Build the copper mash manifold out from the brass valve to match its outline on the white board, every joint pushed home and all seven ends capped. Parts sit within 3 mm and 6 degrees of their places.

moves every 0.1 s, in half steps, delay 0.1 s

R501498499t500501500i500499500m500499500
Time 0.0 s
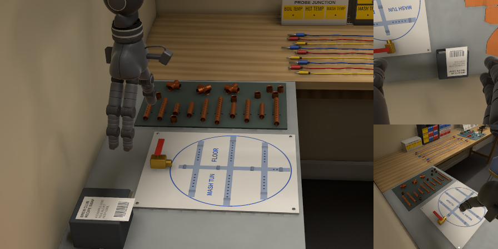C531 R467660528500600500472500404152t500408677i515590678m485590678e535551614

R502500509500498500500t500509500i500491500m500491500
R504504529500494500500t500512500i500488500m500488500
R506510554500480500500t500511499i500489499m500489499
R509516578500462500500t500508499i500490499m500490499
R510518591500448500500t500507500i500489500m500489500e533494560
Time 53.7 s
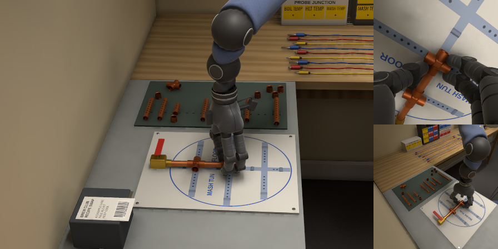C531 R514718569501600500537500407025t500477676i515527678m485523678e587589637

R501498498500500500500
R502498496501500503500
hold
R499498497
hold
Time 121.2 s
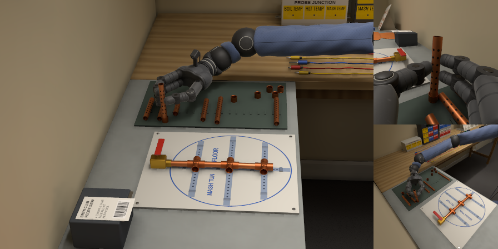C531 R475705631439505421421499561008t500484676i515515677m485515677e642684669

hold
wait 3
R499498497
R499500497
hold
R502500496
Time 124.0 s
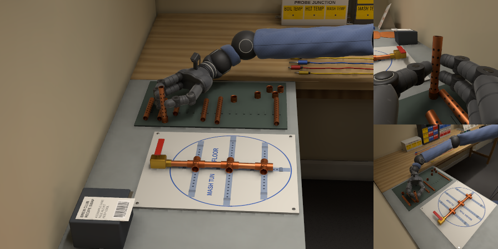C531 R475707631439505421421499561008t500484676i515515677m485515677e642685669

hold
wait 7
R502498496
R502494496
R501488498
R499480497
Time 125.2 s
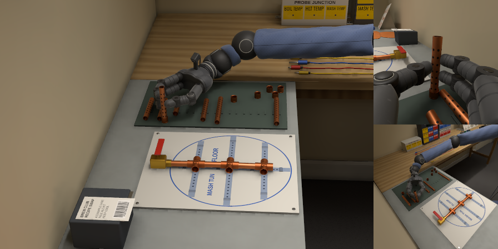C531 R475707631439505421421499561008t500484676i515515677m485515677e642685669

R500474496
R502474496
R501478498
hold
hold
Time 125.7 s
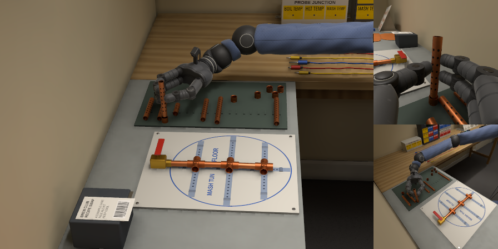C531 R475702631439505421421499561008t500484676i515515677m485515677e643683669

hold
hold
hold
R500496496
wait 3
R501484498
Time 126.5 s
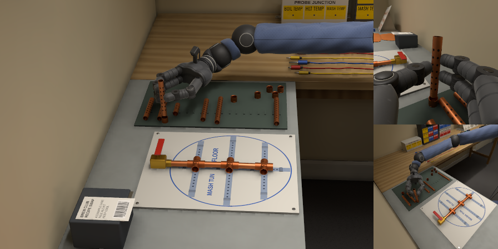C531 R475702630439505421421499561008t500484676i515515677m485515677e643683669

R503472499
R503464499
R501468498498500499500
R499478497
R499494497
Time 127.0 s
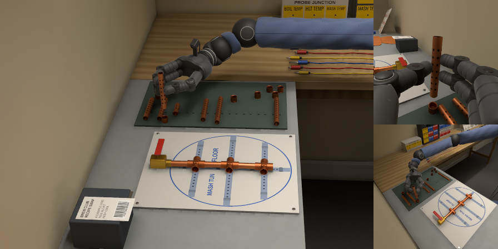C531 R475696631439505421421500561008t500484676i515515677m485515677e643682670

R501508498
R502520496
R502524496
R499522497
R499518497
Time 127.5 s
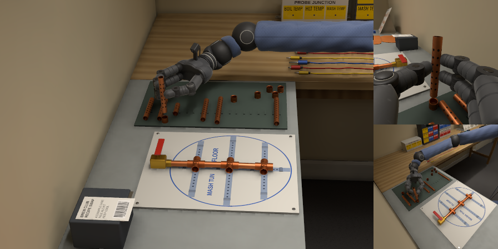C531 R475701631439504421421500561008t500484676i515515677m485515677e643683669

R500514496
R501506498
hold
hold
hold
R500498496503500499500
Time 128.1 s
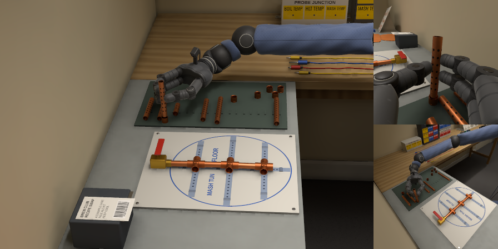C531 R475703631439505421421500561008t500484676i515515677m485515677e642684669

R500500496
R500502496
hold
R501502498
R501502498
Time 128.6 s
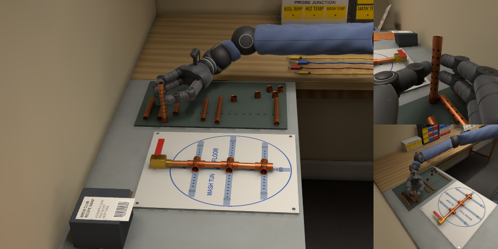C531 R475704631439505421421499561008t500484676i515515677m485515677e642684669

R500502496
R500500496
hold
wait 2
R499500497
R499504497e496496500
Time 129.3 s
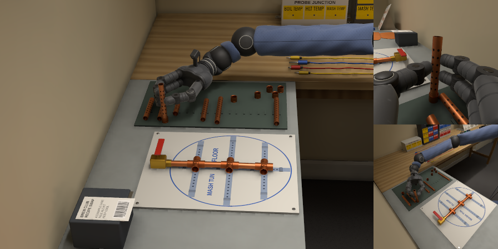C531 R475705631439505421421499561008t500484676i515515677m485515677e642684669

R502504496t500517492i500489496
R505502496
R509500496
R514500496
R518498496
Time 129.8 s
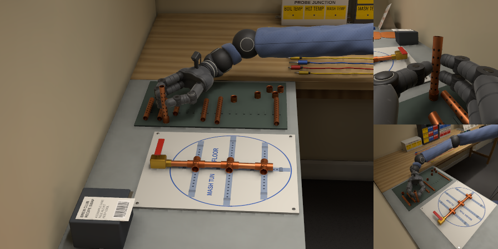C531 R477706630439506421421500561008t500484676i515515677m485515677e644684669

R522496494
R522496494
R519496495
R512494495
R504490497
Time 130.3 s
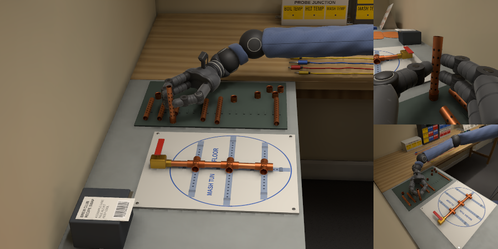C531 R481706629439505421421499561008t500484676i515515677m485515677e649685670

R499486497
R499482497
R501480498
R501478498
R501480498
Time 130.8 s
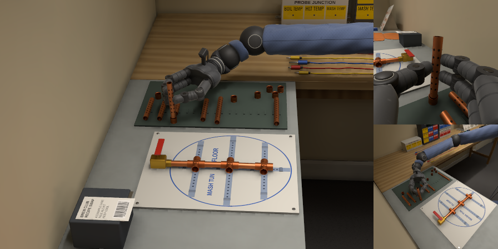C531 R481703630439505421421499561008t500484676i515515677m485515677e649684671

R499482497
hold
hold
hold
R504502497499500502500
R505506498498500504500
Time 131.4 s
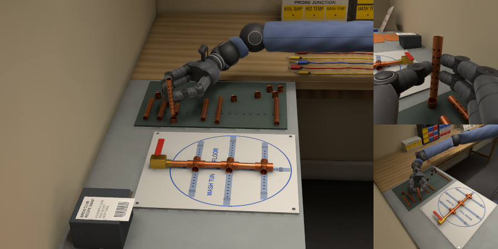C531 R481701630439505421421499561008t500484676i515515677m485515677e649684671

R504510497
R501508498
hold
R501500498
hold
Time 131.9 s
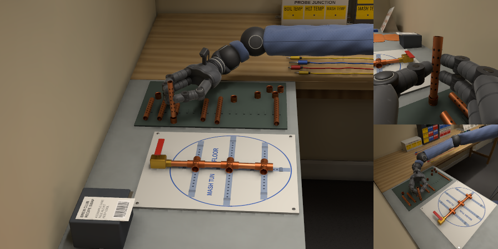C531 R482703630439504421421499561008t500484676i515515677m485515677e649686670

hold
R500498496502500501500
R500500496
R500502496
R499502497
R499502497
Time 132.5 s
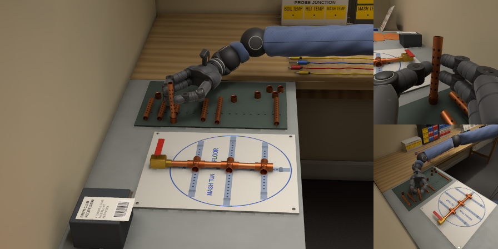C531 R482704630439504421421498561008t500484676i515515677m485515677e649686670

hold
R502500496
R502500496
R499500497
R499498497
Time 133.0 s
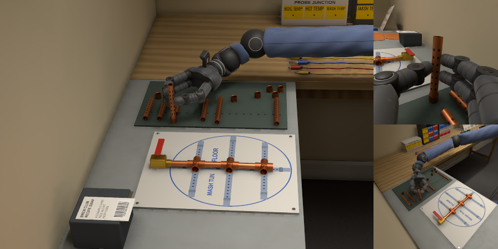C531 R481705629439504421421498561008t500484676i515515677m485515677e649686670

hold
hold
R501492498t500516493i500487495
R501486498
R499480497
R500478500
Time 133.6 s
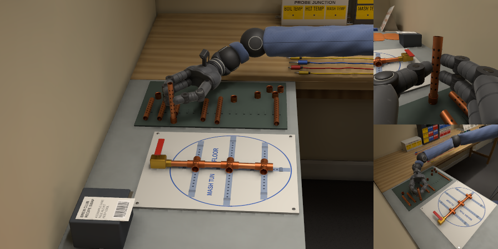C531 R482703630439504421421498561008t500484676i515515677m485515677e649686670

R494482519
R484488546501504498500e482476504
R471490582501508498500
R463486612502512501500
R460486622502514501500
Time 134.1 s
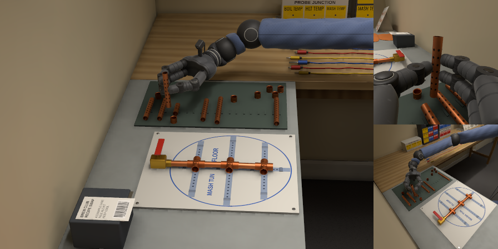C531 R476700646435504424424498565008t500484676i515515677m485515677e644680671

R463488612500514500500
R472488583500510500500
R481492551500506500500
R492492523
R497496505
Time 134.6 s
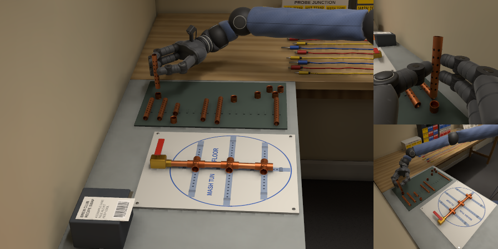C531 R469699666430504429429498570008t500484676i515515677m485515677e635675670

hold
hold
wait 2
R502508496500502500500
R502520496
R502522496
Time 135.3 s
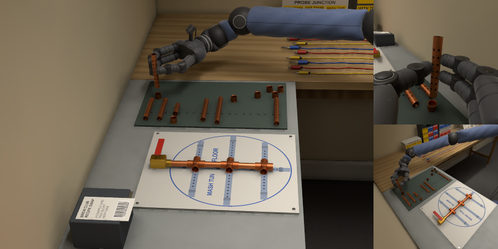C531 R469700666429504429429498571008t500484676i515515677m485515677e635676669

R500514496
R500506496
hold
R501496498
hold
hold
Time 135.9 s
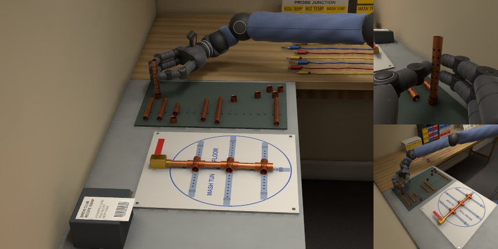C531 R469703666429504429429499571008t500484676i515515677m485515677e635677669

R501498498
R501500498
R501500498
R501500498
R499500497
R500500496
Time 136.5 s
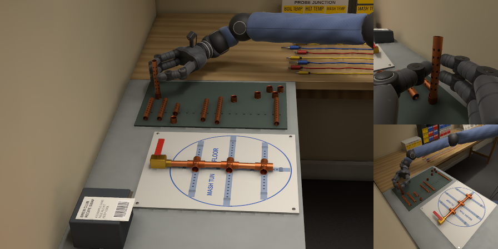C531 R469704666429504429429498571008t500484676i515515677m485515677e634677669

hold
hold
hold
hold
R499500497
R499502497
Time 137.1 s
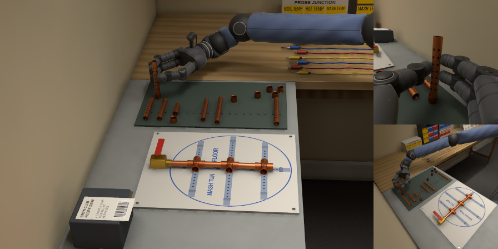C531 R469704666429504429429498571008t500484676i515515677m485515677e634677669

R500504496
hold
hold
hold
R501498498
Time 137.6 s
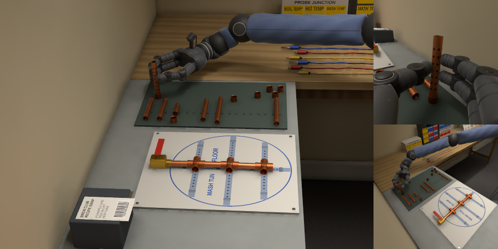C531 R469705666429504429429498571008t500484676i515515677m485515677e634678668

R503492499
R503482499
R501474498
R500468496
R500470496e494484506
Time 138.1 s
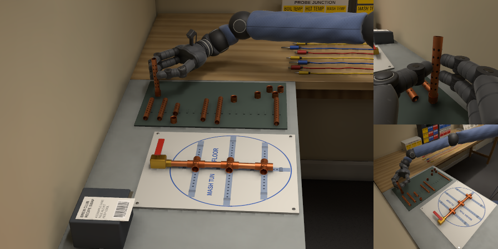C531 R469701666429504430429499571008t500484676i515515677m485515677e635676669

R502478496
R502490496
hold
hold
hold
R502484496
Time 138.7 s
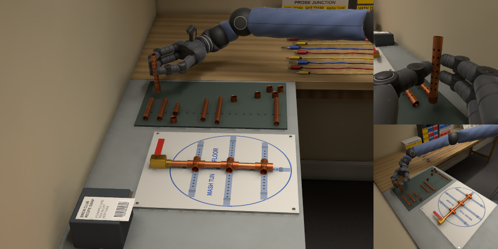C531 R469699666429504429429499571008t500484676i515515677m485515677e636675670

R501472494
R504462480504500500500
R509462459513498505500
R513474439533496514500
R516490425554492523500
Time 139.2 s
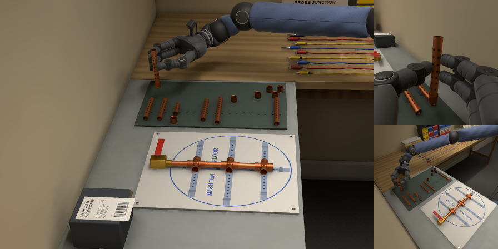C531 R470692661429507429429492570008t500484676i515515677m485515677e641671672

R517498420567488528500
R515502424570484530500e514424519
R516504426572480531500
R516504426571478528500
R516504426570474527500
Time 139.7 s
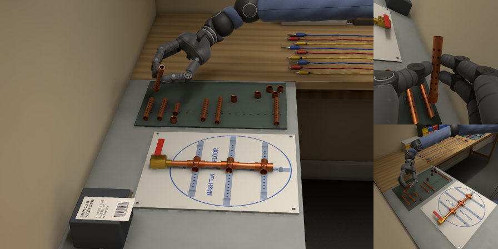C531 R474694641433531432432438539008t500484676i515515677m485515677e646653677

R516504426568470526500
R514506425568466526500
R514506425567462523500e468416492
R515504424565458522500e462412490
R515504424564456521500e459416487
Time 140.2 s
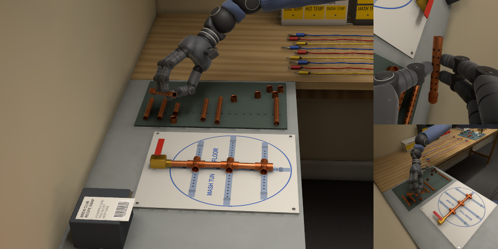C531 R478697623441555440448418476008t500484676i515515677m485515677e641633677

R515506424563452519500
R514506425561450518500
R512504424558448516500
R514506425554446514500e434420462
R514506425553442511500e429416454
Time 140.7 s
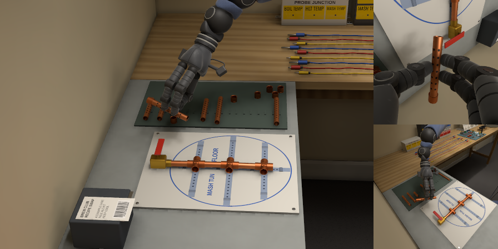C531 R483700602455576454491444417008t500484676i515515677m485515677e627612670

R515506424552440510500e425414445
R512506424551438507500
R512506424547436505500
R512506424544432504500
R515508424541432500500e417426415
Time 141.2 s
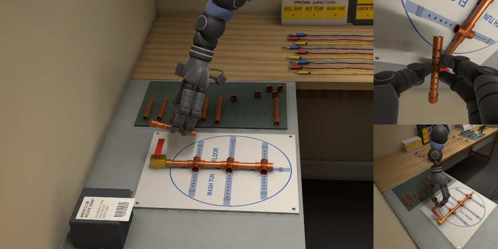C531 R486703586469589468539481410008t500484676i515515677m485515677e608591654

R515508424538430498500e414424403
R513508423537430495500
R512508424533428493500
R512510424530428491500
R513516423526430489500e421456379
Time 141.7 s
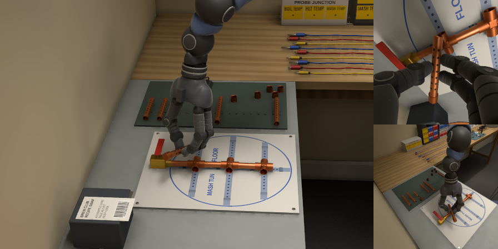C531 R491707565489598486589503455008t500484676i515515677m485515677e587573627

R514520421523436487500e424464376
R512528433516456491500
R510536453507476495500
R506534476
R504524493500498500500
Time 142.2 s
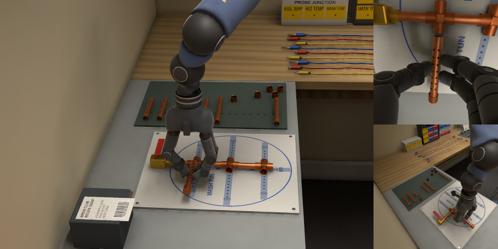C531 R494715552499600496599501489008t500484676i515515677m485515677e574570607

R501510498
hold
hold
hold
hold
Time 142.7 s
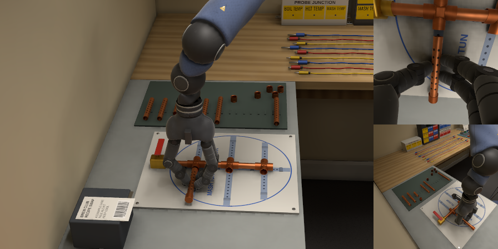C531 R494717551499600496599501489008t500484676i515515677m485515677e573571607

hold
R502500501t500515493i500486494m500487494
R502504505501498498500
R502504505
R502502505
R502500505
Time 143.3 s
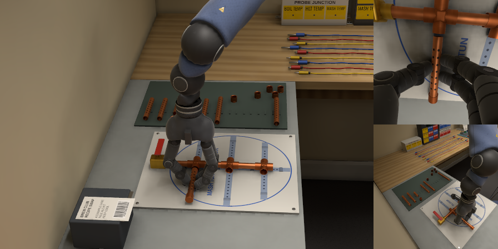C531 R494718553500600497599500490008t500484676i515515677m485515677e573572608

R502498505
R501498503
R501498503
R501498503
R503496504
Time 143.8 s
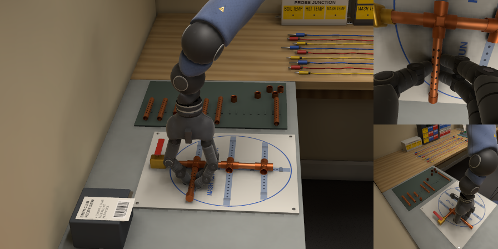C531 R494718554500600496599500490008t500484676i515515677m485515677e574572609

R503496504
R501498503
hold
hold
Rt500515494i500487495m500488495
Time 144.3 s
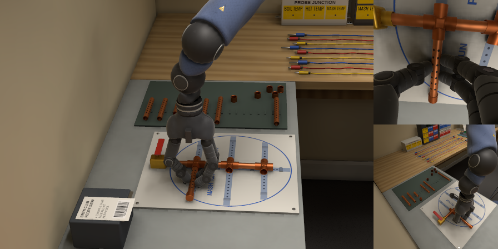C531 R494718555500600496599500490008t500484676i515515677m485515677e574572609

R500496500t500507498i500494498m500494498
R500494500t500499500i500501500m500501500
Rt500499500i500502500m500502500
R501494498t500498500i500503500m500503500
R501490498t500497500i500504500m500504500
R501484498500498500500t500491499i500509500m500509500
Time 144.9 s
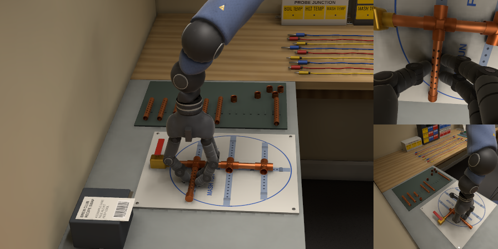C531 R494717555500600497599500490016t500480676i515519678m485519677e574571609

R501474498500488500500t500483500i500516501m500517501
R502468496502474501500t500476500i500523500m500524501
R500474496504452502500t500473500i500527500m500527500e502466467
R500486496504432500500t500472500i500528500m500528500e496464454
R499492497504422500500t500472500i500528500m500528500e493476462
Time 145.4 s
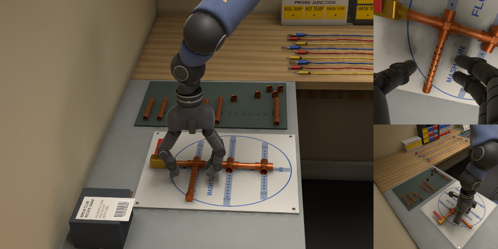C531 R494712555500600498597500522078t500449677i515549678m485549678e576564603

R499494497504420500500t500474500i500527500m500527500e495494481
R501494498504420500500t500473499i500528499m500523500
R501492498505420498500t500480500i500517500m500518500e493494480
R500490496505420498500i500513500m500513500e493496484
R500492496505422498500t500495501i500506500m500509500e495494481
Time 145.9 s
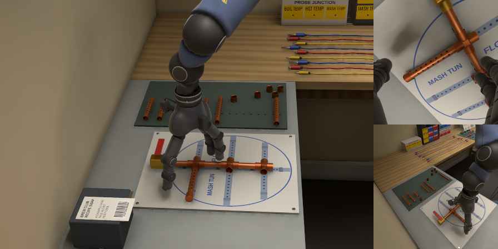C531 R494710555501600503558498581150t500412677i515585678m485584679e575560598

R501496498504430497500t500497500e493504492
R501498498504440497500m500502500
R500500500504456497500
R501500498503472499500
hold
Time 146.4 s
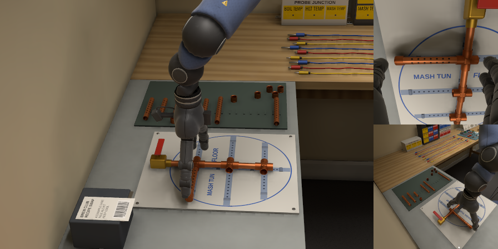C531 R494710555500600506512494599152t500409677i515589678m485589678e574558593

R501498498500496500500
hold
R499498497
hold
hold
R501506494500502500500e491522513
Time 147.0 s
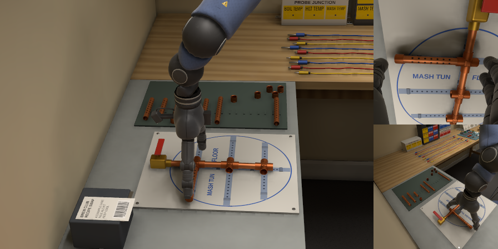C531 R494710555500600506512494599152t500409677i515589678m485589678e574558593

R499514493e486536522
R499524493e481546526
R499526497e483540518
R502522496
R502512496
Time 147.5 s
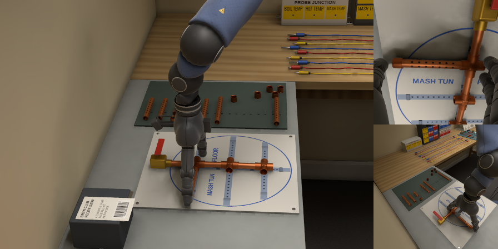C531 R494716555501600506513494599152t500409677i515589678m485589678e571566598

R502504496
hold
hold
R501500498t500504500i500496500m500497500
R501500498503500499500t500512500i500488500m500489500
R502500501t500512500m500489500
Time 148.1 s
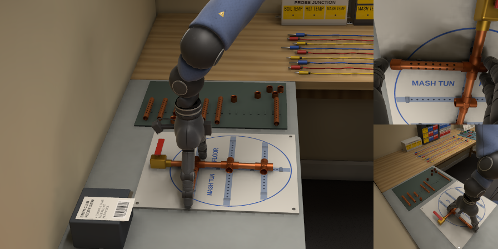C531 R494717555501600506513494599152t500412677i515587678m485587679e571566598

R501500503i500493500m500490499
R502500505t500501502i500498502m500500501
R503500506t500511504i500492503m500494503
R503500506t500524506i500484504m500486505
R502502508500498500500t500533506i500478504m500479505
